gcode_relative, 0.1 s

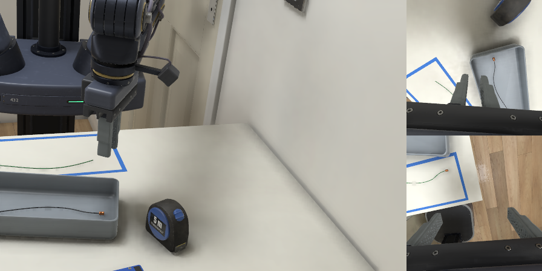R 471 -290 165, 0 0 -100, 0 -100 0, 110. L 625 80 108, 0 0 -100, 89 -46 0, 20. Camera 1480 -38 616, -84 27 -48, 23 96 14

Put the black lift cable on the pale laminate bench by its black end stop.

T2 G91 G1 X10.1 Y-2.1 Z-7.8 A0.1 B-0.2 C3.9 S19.6
